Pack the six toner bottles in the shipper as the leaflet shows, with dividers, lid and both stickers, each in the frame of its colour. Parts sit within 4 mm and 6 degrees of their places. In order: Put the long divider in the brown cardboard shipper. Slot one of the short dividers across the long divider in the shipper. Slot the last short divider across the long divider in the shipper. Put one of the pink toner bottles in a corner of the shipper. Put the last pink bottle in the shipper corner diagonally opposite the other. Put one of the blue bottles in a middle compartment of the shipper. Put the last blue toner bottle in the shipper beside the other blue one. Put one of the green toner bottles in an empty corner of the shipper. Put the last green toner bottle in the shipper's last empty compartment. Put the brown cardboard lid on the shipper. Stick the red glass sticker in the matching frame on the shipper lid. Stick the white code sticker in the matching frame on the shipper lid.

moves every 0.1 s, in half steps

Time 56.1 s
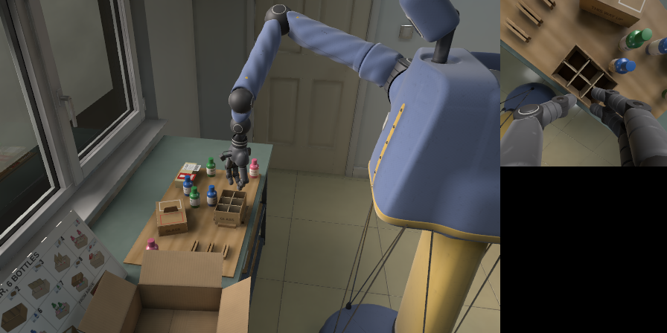C532 R490728586494600503456494590024t500476677i515523678m485522679e531585665

R528492602501548514500e569504583
R528498602501548514500e574510584
R528498602503546514500e572512577
R528498602503546514500e573512570
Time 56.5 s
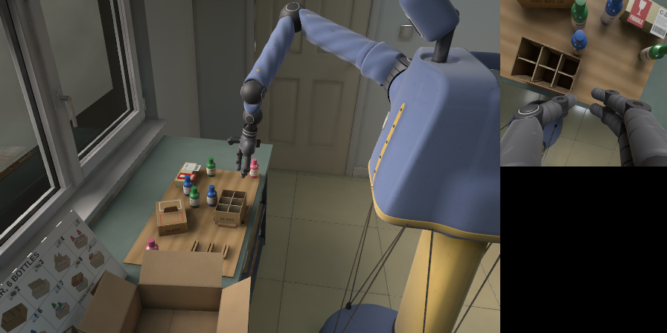C532 R494728606486599507487491599024t500476677i515523678m485522679e546586683

R530498602503548516500
R528496602503548516500
R528498602503548514500
R526498603503548514500e586544567
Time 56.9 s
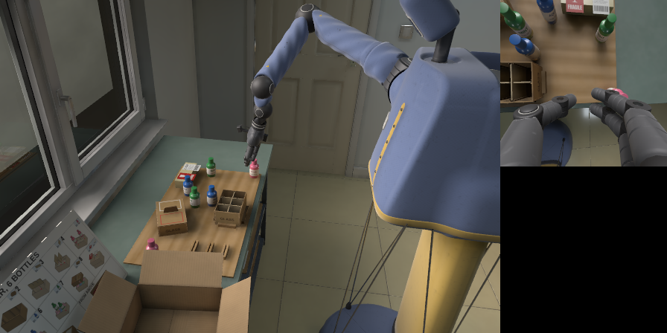C532 R500728630479597515524491597024t500476677i515523678m485522679e564589697

R526500601503544514500e587550563
R527514594504534511500e581558554
R522524583504524507500e576562547
R517528562503512503500
